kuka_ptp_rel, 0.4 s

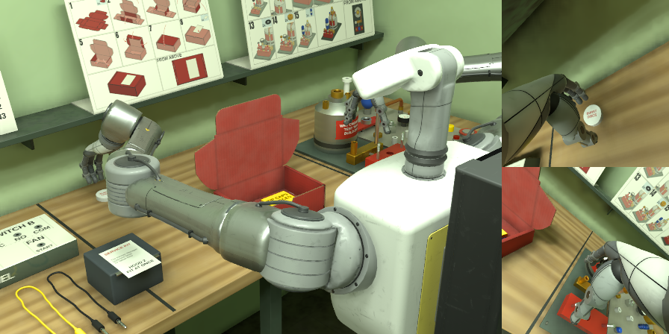R joints 64 106 -59 129 81 -53 43, 550 -428 958, 0 0 -100, 99 13 0, 104, tips 9 -10 133, 25 110 136, 6 113 135, -12 114 131. L joints 83 31 -76 53 60 -63 59, 897 173 851, 0 0 -100, -98 -20 0, 71, tips 12 -7 134, 25 -94 135, 7 -94 135, -11 -95 131. Torso joints 559. Base. Camera -481 759 1573, 72 -55 -43, -62 -79 -2

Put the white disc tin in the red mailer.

R: PTP_REL {A1 0.02, A2 0.14, A3 0.04, A4 0.21, A5 -0.04, A6 0.00, A7 0.13}
L: PTP_REL {A1 -1.39, A2 -3.77, A3 -0.29, A4 -7.38, A5 0.18, A6 3.72, A7 -2.90}
L: GRIP(70.9)
